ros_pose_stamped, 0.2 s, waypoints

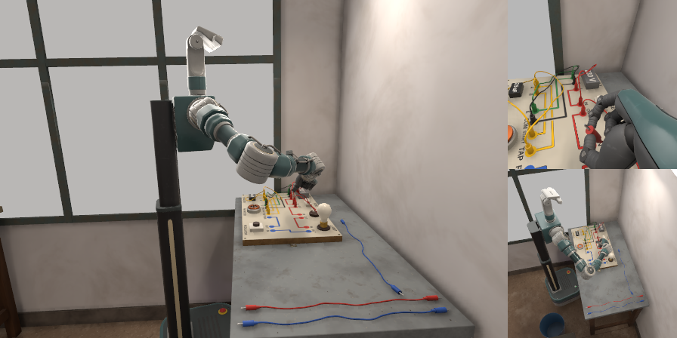R 432 -133 953, -29 45 -85, 73 68 11, 1, tips 20 35 106, 23 55 109, 6 45 63, -10 43 56, -22 42 50. Base. Camera -75 -1246 1323, 27 94 -22, 96 -28 -2
pose: {position: {x: 0.4320, y: -0.1331, z: 0.9528}, orientation: {x: -0.369, y: -0.887, z: -0.156, w: 0.229}}
gripper: {position: 0.0007}
thumb: {thumb_x: 0.0195, thumb_y: 0.0346, thumb_z: 0.1060}
index: {index_x: 0.0227, index_y: 0.0552, index_z: 0.1089}
middle: {middle_x: 0.0063, middle_y: 0.0453, middle_z: 0.0630}
ring: {ring_x: -0.0101, ring_y: 0.0435, ring_z: 0.0556}
little: {little_x: -0.0223, little_y: 0.0419, little_z: 0.0504}
base: {forward: 0.0000, left: 0.0000, turn_left: 0.000}

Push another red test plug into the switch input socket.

pose: {position: {x: 0.4185, y: -0.1519, z: 0.9612}, orientation: {x: -0.239, y: -0.946, z: -0.131, w: 0.176}}
gripper: {position: 0.0000}
thumb: {thumb_x: 0.0219, thumb_y: 0.0451, thumb_z: 0.1014}
index: {index_x: 0.0206, index_y: 0.0434, index_z: 0.1010}
middle: {middle_x: 0.0063, middle_y: 0.0454, middle_z: 0.0631}
ring: {ring_x: -0.0102, ring_y: 0.0437, ring_z: 0.0555}
little: {little_x: -0.0220, little_y: 0.0420, little_z: 0.0503}
base: {forward: 0.0001, left: -0.0001, turn_left: 0.000}
